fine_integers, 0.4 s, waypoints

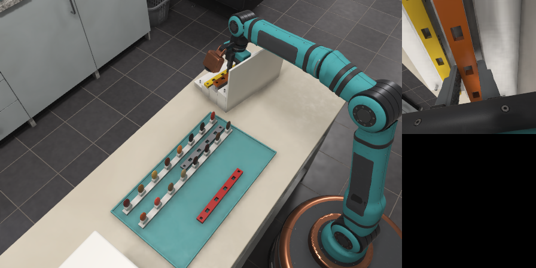R 790 -51 110, 1 13 -99, -100 6 0, 26. Base. Camera 150 753 1096, 42 -41 -81, -70 -72 0
79006,-5120,11019,-20813,22188,1409,2552,0,0,0

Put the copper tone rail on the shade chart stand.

79179,-4813,10383,-20661,22213,1402,1564,-3,20,0
